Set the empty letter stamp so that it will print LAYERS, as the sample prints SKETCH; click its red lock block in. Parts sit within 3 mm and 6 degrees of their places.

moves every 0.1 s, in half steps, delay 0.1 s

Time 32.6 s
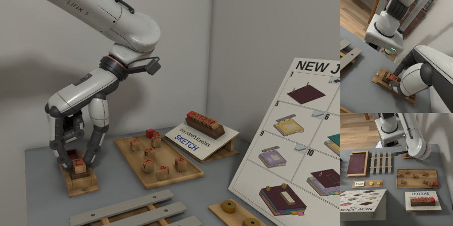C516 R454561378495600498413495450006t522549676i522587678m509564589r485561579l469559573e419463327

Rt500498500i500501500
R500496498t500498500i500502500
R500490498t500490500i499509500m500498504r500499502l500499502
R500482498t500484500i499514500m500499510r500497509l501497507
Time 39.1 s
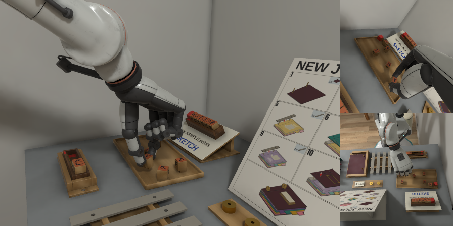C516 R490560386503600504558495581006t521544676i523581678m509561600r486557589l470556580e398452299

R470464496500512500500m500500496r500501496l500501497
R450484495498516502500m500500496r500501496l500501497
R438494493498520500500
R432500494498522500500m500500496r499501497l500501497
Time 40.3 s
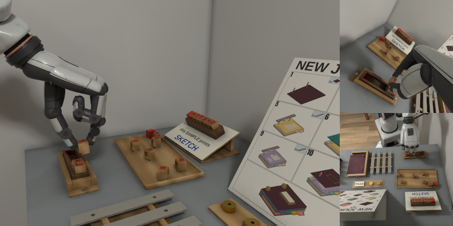C516 R454551383505600503587495550007t521544676i523581678m510564589r486561579l469559572e380455273

R494522498
R498518500
R500510500
hold
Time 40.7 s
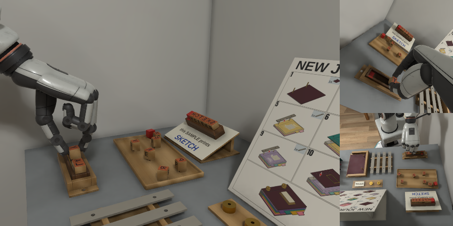C516 R451555383504600503588495547007t521544676i523581678m510564589r486561579l469559572e382455273

hold
hold
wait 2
R502500500
hold
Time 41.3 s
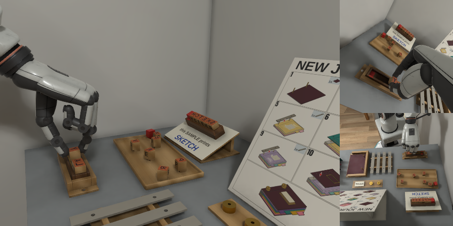C516 R451556383504600502588495547007t521544676i523581678m510564589r486561579l469559572e382455273

hold
hold
R502502500498500502500
R502506500496500506500
R504510500497500510500
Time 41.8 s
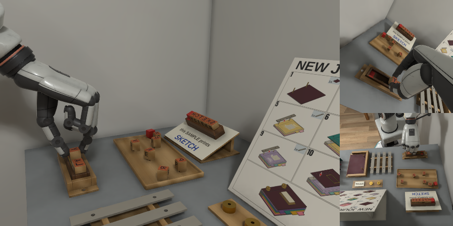C516 R451556383503600501588497547007t521544676i523581678m510564589r486561579l469559572e382455274

R504508500
R502506500
R504504500500500500500
R506504498
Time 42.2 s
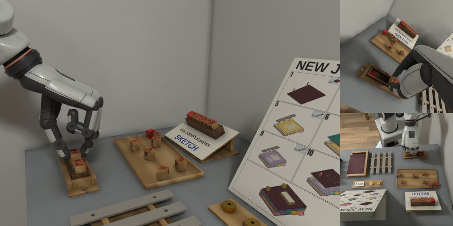C516 R451558383499600500588501547007t521544676i523581678m510564589r486561579l469559572e383454277

R506506498
R504508496
R504510496
R502510496
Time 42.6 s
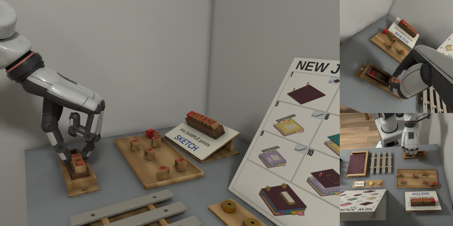C516 R452560383498600500588501547007t522544676i523581678m510564589r486561579l469559572e383454278

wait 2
R502504498t501513497i502487496
Rt500502499i500498499
Rt500499500i500501500
Rt500499500i500502500
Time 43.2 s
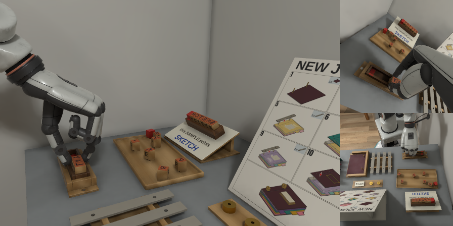C516 R452561382499600500588501547009t522542676i523582678m510564589r486561579l469559572e383454278

R500500500t500499500i500502500
R500496500t500498500i499502500
R500490500t500493500i499511500m500498504r500499502l501498503
R500482500t500488500i499516500m500499506r500499505l500498505
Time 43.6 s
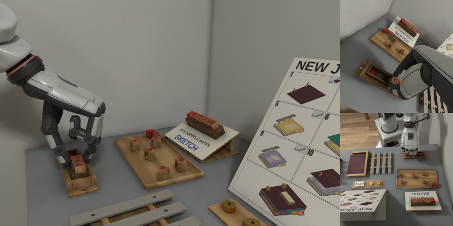C516 R452561382499600500588501547013t521540676i522584678m510564589r486561579l469559572e383454278

R500464500t500487500i499518500m499499511r500496507l501497508
R504452502500498500500t500492500m499499509r500498508
R523460509500494500500t500498500m499501506r500500505l500500504
R545478520500488500500t500501500m500500503r500501505l500500502
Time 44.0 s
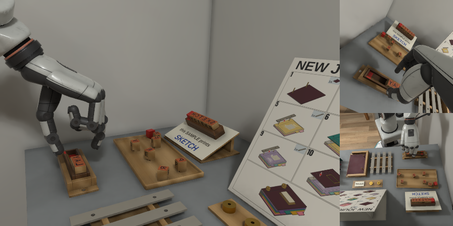C516 R453553383499600501588501548034t521527676i521604678m509562600r486557588l469556580e381454276

R574492536500480498500m500500503r500500503l501500502
R595496547502472496500m500500503r500500503l501500502
R605500552504470496500m500500503r500499502l501500502
R605500550504470496500l500499502
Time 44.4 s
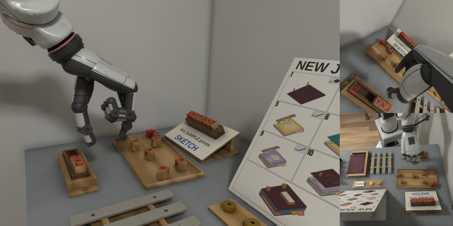C516 R470551391500600500578500562034t521528676i521605678m509562604r486558592l470556583e386452287

R590500541506476494500
R572498532506482494500
R545506520504488496500
R520516507
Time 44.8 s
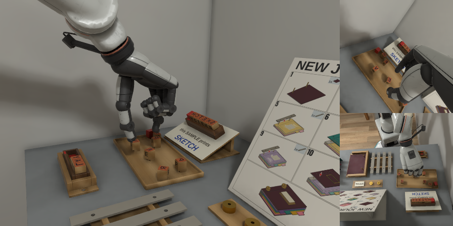C516 R488551400502600502567497575034t521528676i521605678m509562605r486557594l469555585e398453301

R504520500
R498516498
R498510498502500500500
hold
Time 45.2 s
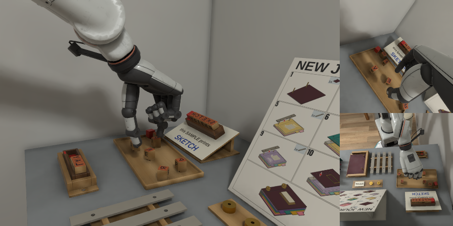C516 R489555401503600502566496575034t521528676i521605678m509562605r486557594l469555585e401453304

hold
R500508502t500501500i500499500
R500518506t500505500i500495500
R498526506502500498500
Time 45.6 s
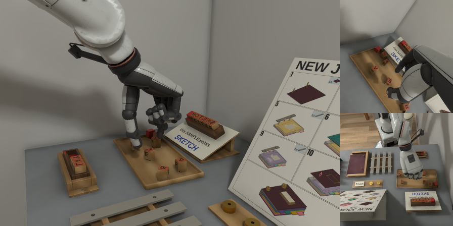C516 R490556401503600503566496575034t521528676i521605678m509562605r486557594l469555585e401453304

R498528506t500504500i500495500
R498526502t500503500i500495500
R500518500t500503500i500495500
R500510498t500503500i500495500
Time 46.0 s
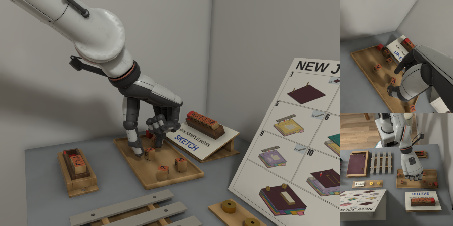C516 R490563403503600504566495575025t522534676i522598678m509562605r486557594l469555585e404454306

Rt500504500i500495500
Ri500495500
Rt500504500i500495500
Rt500504500i500495500
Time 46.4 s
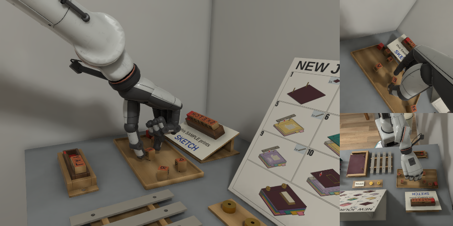C516 R490564402503600504566495575018t522538676i522593678m509562605r486557594l469555585e404454307

Rt500504500i500494500
Rt499504500i500494500
Rt499504500i500494500
Rt500504500i501494500
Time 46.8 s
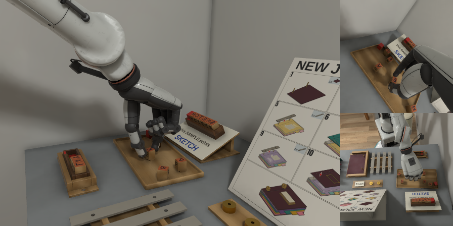C516 R490564402504600504566495575009t521543677i522586678m509562605r486557594l469555585e404454307

Rt501500500i500498499
Rt501508498i501491497m500500498r500500498l501501498
R500494498498498502500t501517495i502484494m500499495r500500496l501501496
R500484498t502523492i504479492r500500496
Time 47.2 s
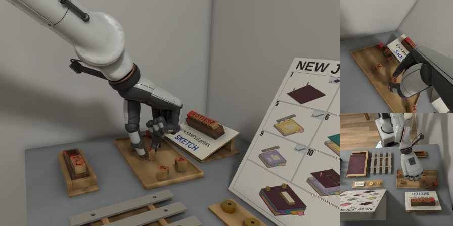C516 R490564402503600504566495575007t522544677i522583678m509562604r486557592l470556583e404454307

R500464498t502522493m500500495r500500496l501501496
R498448498t502522493i504479492m500500495r500500496l501501497
R490448495500502500500r500500496l501501497
R477462491500506500500m500500496r500501496l500501497
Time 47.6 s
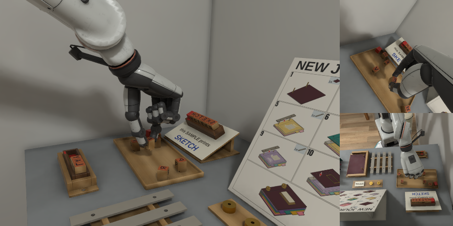C516 R489556402503600503565496576005t521545676i524582678m509562598r486557587l470557578e402453305

R453478483500512500500m500500496r500501496l500501497
R428492470500518500500
R410498465498524500500m500500496r499501497l500501497
R404498463498526500500
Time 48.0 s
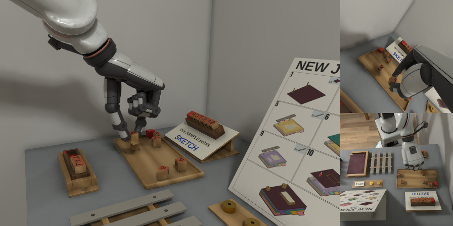C516 R477552398503600503573495568005t521545676i524582678m509562593r486558583l470558575e394452297

R402498461498526500500t503522493m500501497r499502498l500501498
R396500460498526500500
R410500465498522500500m500502498r500502498
R434502474498516502500
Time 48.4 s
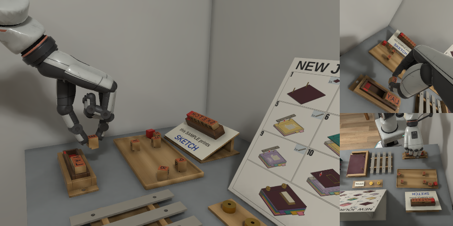C516 R456551390505600503585494553006t521545676i524582678m509563590r486560581l469559573e384453281

R459510484498510504500
R482520493
R494522498
R500518500498500502500
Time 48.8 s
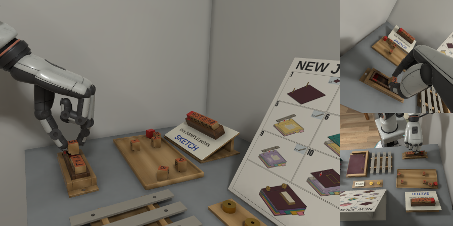C516 R448554387504600503588495547007t521545676i524582678m509564589r486560580l469559572e383454274

R500510500
hold
R500500498
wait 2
R502502500498504502500
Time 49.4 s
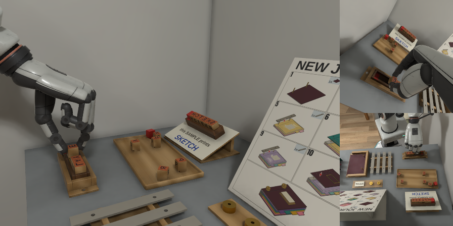C516 R448556387504600502588496547007t521545676i524582678m509564589r486560580l469559572e384454276

R504506500498508502500
R504508502498508502500
R502508500
R504506498
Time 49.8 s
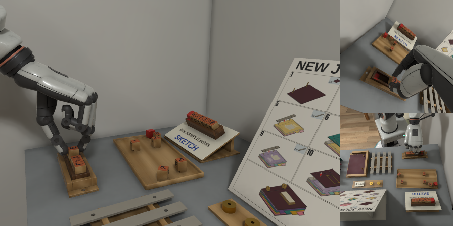C516 R448557387502600501590498543007t521545676i524582678m509564589r486560580l469559572e385454278

R506504498t504522493r499501499
R506504498
R504508496
R504510496
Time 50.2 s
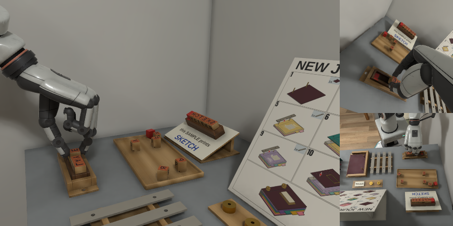C516 R449559387502600500590498543007t522545676i524582678m509564589r485561579l469559572e385453279

R502510496
R500506498
hold
hold
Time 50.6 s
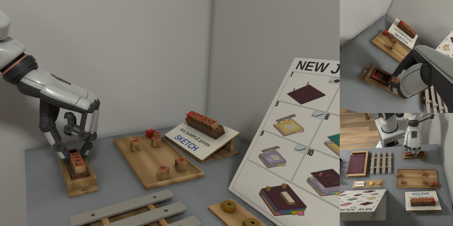C516 R450561386502600500590498543007t522545676i524582678m509564589r485561579l469559572e385453280

R502502498t503518495i502483494
Rt501507498i500494498
Rt500499500i500501500
Rt500499500i500501500
R500500500t500499500i500502500
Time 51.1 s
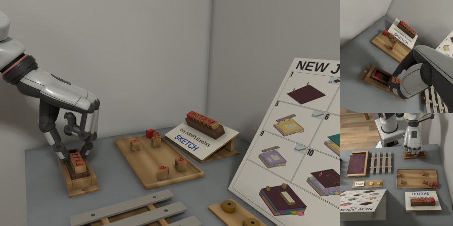C516 R450561386502600500590498543009t522543676i523583678m509564589r485561579l469559572e385453280

R500498500t500498500i500502500
R500492500t500495500i499506500m500499502r500499501l500499501
R502484498t500489500i499513500m500498507r500498506l501497504
R502466498t500485500i499517500m500499505r500498505l500498504
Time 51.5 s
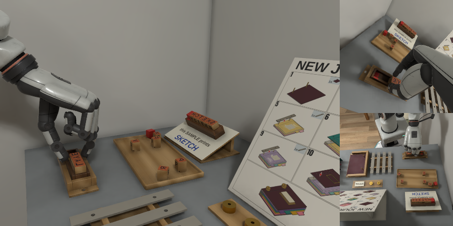C516 R450560386502600500590498543013t522541676i523586678m509564589r485561580l469559573e385453280

R504454498500502500500t500490500i499514500m500499510r500498509l501498507
R518460497500508500500t499496500i499507500m500500509
R538474494500516500500m500500508r500500505l501500504
R567486488500526500500t500501500m499500505r500500503l501500502
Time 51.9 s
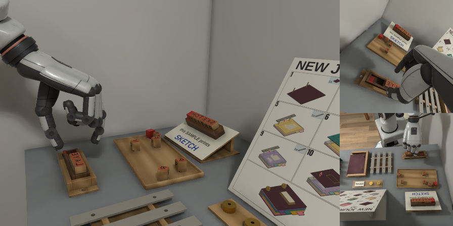C516 R452552385502600501592497539034t521528676i522604678m509562602r486557590l469556581e384454277

R591496483500538500500r500500503l501500502
R611500480500546498500l501500502
R619500479500548496500r500500502l500500502
R621500479500550496500
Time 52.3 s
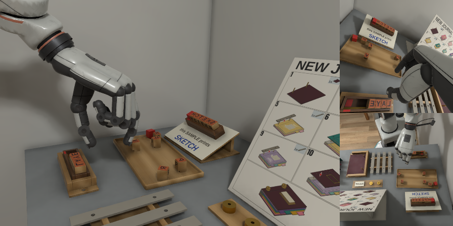C516 R473551382502600500599498511033t521528676i522604678m508562605r486558593l470556583e387452288

R611500480500546494500
R585500485498536494500
R559502489498526496500
R532512494500514496500
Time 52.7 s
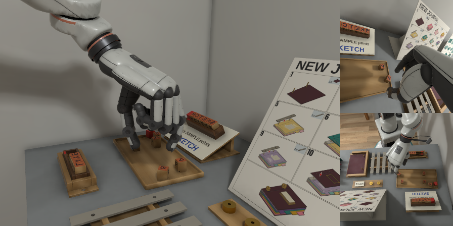C516 R494551378502600499598497481033t521529676i522604678m508562605r486558594l469556584e398453302

R512520497500506496500
R502520498
R500512500
R500506500
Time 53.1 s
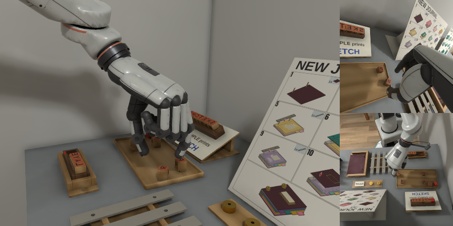C516 R497555378504600499597496476033t521529676i522604678m508562605r486558594l469556584e401453306

hold
hold
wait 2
R502508498500498500500t500502500i500497500
R504520498t500504500i500495500
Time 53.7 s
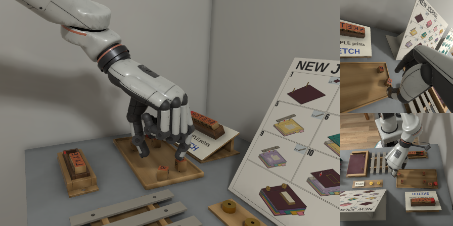C516 R497555378504600499597496476033t521529676i522604678m508562605r486558594l469556584e401453307

R504528498500498500500t500504500
R504530500t500504500i500495500
R502524500t500503500i500495500
R502518498t500503500i500495500
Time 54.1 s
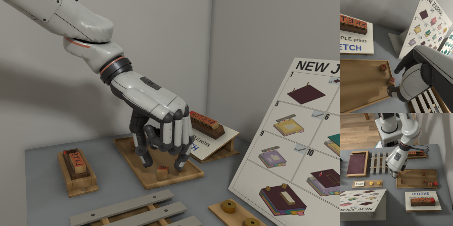C516 R498562378504600499597496478026t522533676i522599678m508562605r486558594l469556584e403454309

R500510498t499503500i499495500
R500504498t499503500i499495500
Rt500504500i500494500
R498500498t500504500i500494499
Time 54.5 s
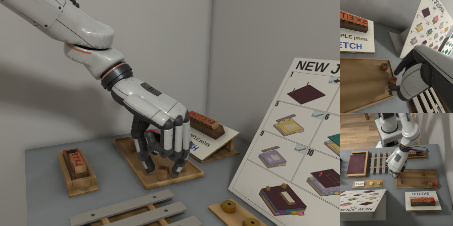C516 R499564378504600499597496478020t521537676i522594678m508562605r486558594l469556584e404454310

Rt500504500i500493500
Rt500504500
Rt500504500i501495500
Rt500504500i501494500
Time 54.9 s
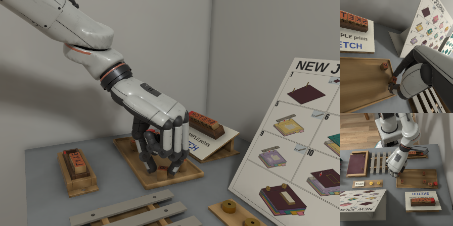C516 R498564378504600499597496478011t521542676i522586679m508562605r486558594l469556584e404454310

Rt500504500i501494500
Rt500503499i500496498
R500498498t501512497i501489496m500500496r500500497l501500498
R500492498502500500500t502520494i503482493r500500496l501501496
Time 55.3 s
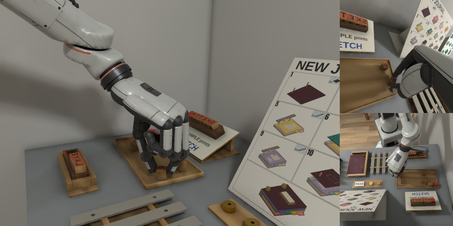C516 R498564378504600499597496478008t521543677i523583678m508562605r486558594l469556584e404454310

R500482498t502523493i503480492m501500495r500500496
R500464498t502523493i503479492m501500495r500500496l501501496
R500450498r500500496l501501497
R494448498500506500500m500500496r500501496l501501497
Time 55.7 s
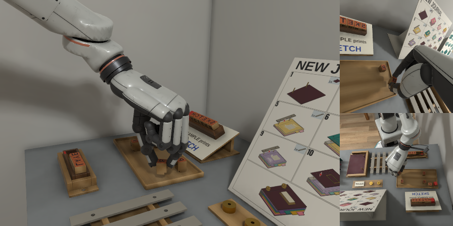C516 R498559378504600500597496478006t521545676i523582678m509562599r486558588l470557579e402454308

R486460501500516500500m500500496r500501496l500501497
R472478508500536500500
R457492512500556500500m500500496r500501496l500501497
R443500513498574502500m500500496r500501496l500501497
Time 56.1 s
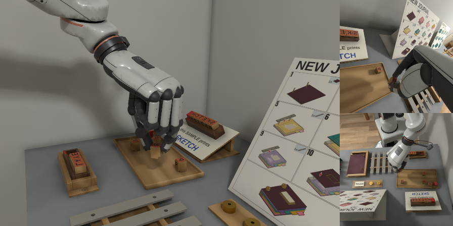C516 R494551379505600500591496459006t521545676i523582678m510563595r486558584l469558575e401454308

R437502515498584502500
R433502516500590502500m500501497r499502498
R433502516500590502500
R433502516498588504500
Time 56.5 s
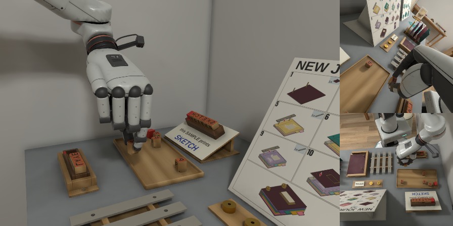C516 R480551382504600498549496413007t521545676i523582678m510563590r486560580l469559573e407458321

R433504516498588504500
R431504514500590504500
R431502514500590504500
R433500514500590504500
